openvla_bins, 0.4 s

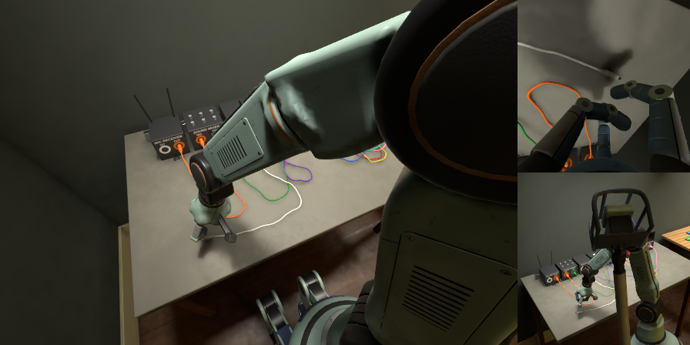R -138 144 568, -24 61 76, -97 -8 -25, 28, tips 0 28 103, 17 10 132, -17 10 133. Base. Camera 589, 0 -61 -79

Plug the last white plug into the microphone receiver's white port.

133 153 143 128 133 132 51 128 128 128 128 128 128 128 128 128 128 128 128
